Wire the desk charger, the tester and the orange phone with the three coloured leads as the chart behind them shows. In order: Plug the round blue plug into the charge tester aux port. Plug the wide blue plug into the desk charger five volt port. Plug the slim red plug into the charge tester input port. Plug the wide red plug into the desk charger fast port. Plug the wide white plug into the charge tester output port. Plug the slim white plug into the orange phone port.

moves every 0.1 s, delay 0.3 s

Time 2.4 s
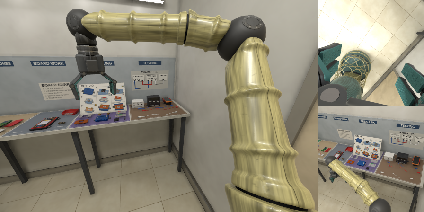C521 R439531359500600500582500558112e558487345

hold
B502500499
B509500496
B518500492
B526500489
R499501501 B534500485
B542499481
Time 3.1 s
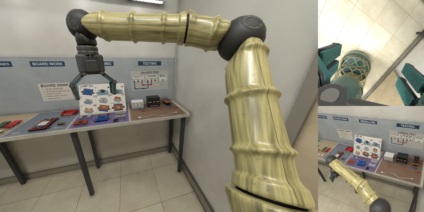C521 R439531359499600500582500558112e558487344

B549499478
R500501502 B556499477
R500501501 B560499475
B565498472
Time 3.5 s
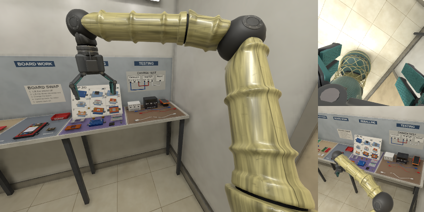C521 R439531359499600500582500558112e558487345

B567498471
B570498471
B571498471
B570498471
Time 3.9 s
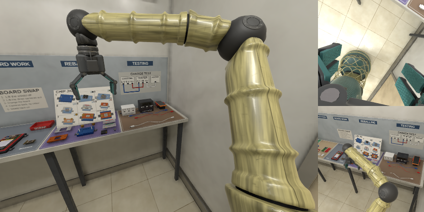C521 R439531359499600500582500558112e559487343

B568498471
B565498472
B562498474
B558499477
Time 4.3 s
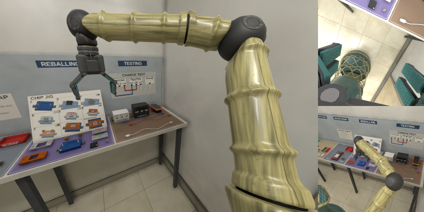C521 R439531359499600500582500558112e559487343

B551499480
B545499481
B538499483
R499499499 B529499488
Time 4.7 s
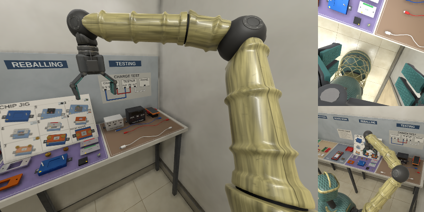C521 R439532359500600500582500558112e558487345

B521500492
B512500496
hold
hold
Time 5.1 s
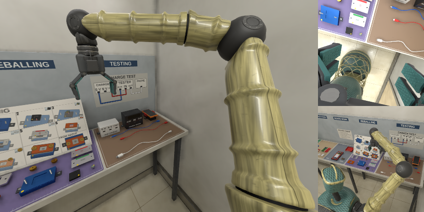C521 R439531359500600500582500558112e558487344

hold
hold
hold
R499501500
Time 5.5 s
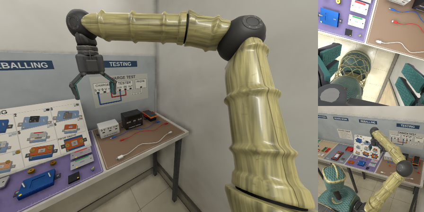C521 R439531359500600500582500558112e558487345

R497505500499498500500e497499499
R494512502498496499500e493497498
R491519503497494498500e488495497
R488526504496492498500e484494495
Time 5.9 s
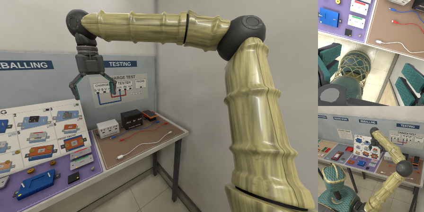C521 R438533359500600499580501559112e557486345

R487533507496491499500e480494494
R487538509495490499500e477493493
R487541511495489499500e474492491
R488543514495488500500e471492489
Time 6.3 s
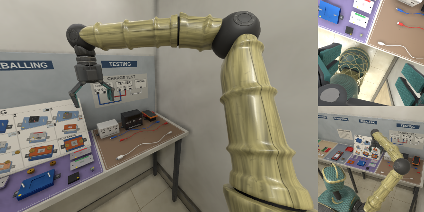C521 R433545362503600493573503569112e550484343

R491545518496488501500e470492488
R495545521497489502500e469492487
R498543524498489502500e469492486
R501540527500490503500e469493485
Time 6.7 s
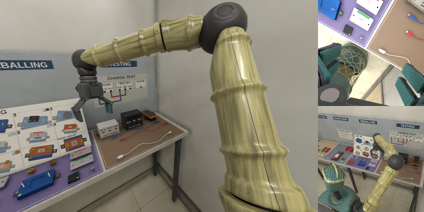C521 R429562368505599487561507579112e538481339

R505537530502490503500e470494484
R509532532503491503500e471495484
R510526532505492503500e473495484
R512521531506492503500e475495484
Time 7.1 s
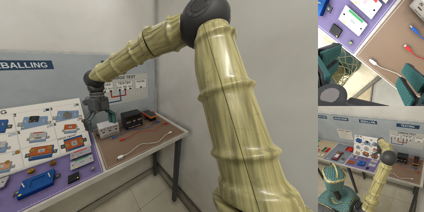C521 R429582381503599486546511588112e524479333

R513515529506493502500e477496485
R513511527506494501500e480497486
R511508523506495501500e483498488
R509505518505496501500e487499490
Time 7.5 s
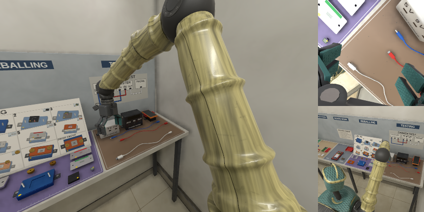C521 R434590393501600492536507593112e514477327

R507502512504498500500e491499493
R504501506502499500500e494499495
R501500502e497499497
Re499500499
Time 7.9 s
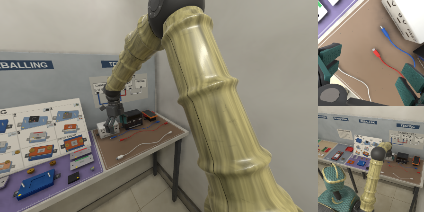C521 R438593402500600499531501595112e508477324

hold
hold
R495502504500491500460
R490504509500481500460
R488505512500475500460
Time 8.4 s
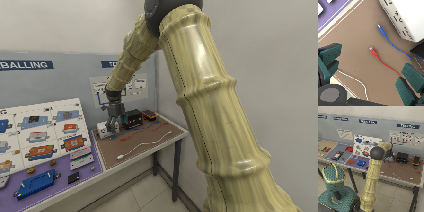C521 R438593402500600500530500595112e507477323

R489504511500473500460
R489503510501472500460
R489505510501471500460
R489506510500471500460
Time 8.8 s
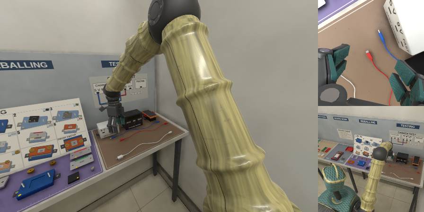C521 R434595406500600500501500600071e510481332

R490508509500473500500
R491514508500476501500
R492520507500481501500
R496521505500490500500
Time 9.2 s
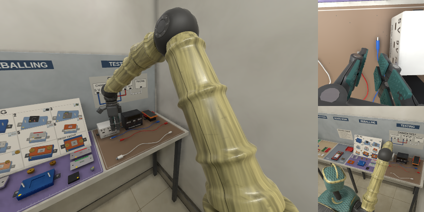C521 R429597411501600500455500589016e512487341

R498518501
R499510499
hold
hold
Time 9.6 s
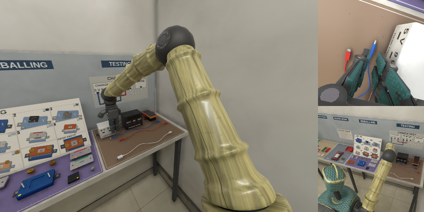C521 R427605413500600500440500580016e511493347

hold
R500500499
hold
R500503500
R500509500
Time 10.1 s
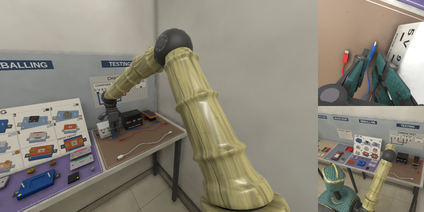C521 R427607413500600500440500580016e511493348

R500513500500500501500
R500513500
R500511499
R499511499
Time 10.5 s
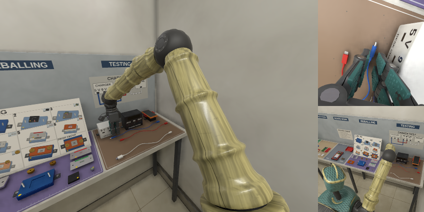C521 R427609413500600500440500580016e511494349

R500509499
R500505500
hold
hold
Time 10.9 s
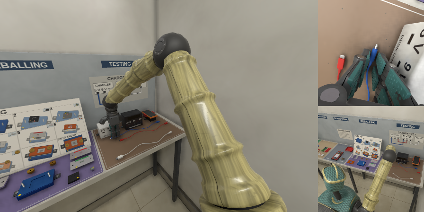C521 R427614413499600500440499580016e510496350

R501503500500500500484
hold
hold
hold
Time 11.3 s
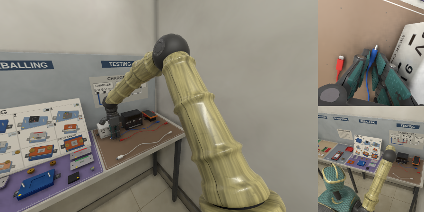C521 R427614413499600500440499580015e509496350

R500501500
R501492498
R503481496500502500500
R505470494500511500500
